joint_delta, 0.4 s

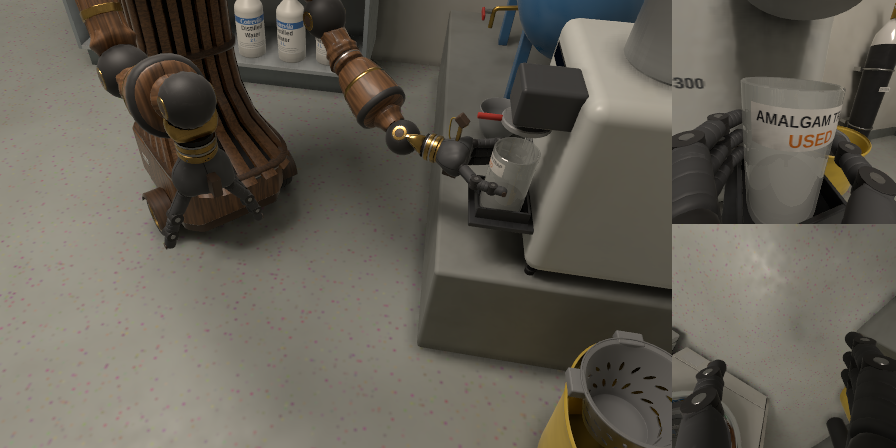R joints 26 0 88 0 -114 -90, 579 -237 538, 0 0 -100, 0 100 0, 126, tips 0 -75 145, 23 74 147, 0 74 147, -23 74 147. L joints 19 0 50 52 32 42, 735 330 490, 91 42 0, 42 -91 0, 90, tips 0 58 146, 23 -50 147, 0 -50 147, -23 -50 147. Torso joints 458. Camera 1199 -434 1166, -57 42 -71, 57 82 2

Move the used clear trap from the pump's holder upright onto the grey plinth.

L500500500500500500475t500479500i500515500m500515500r500515500
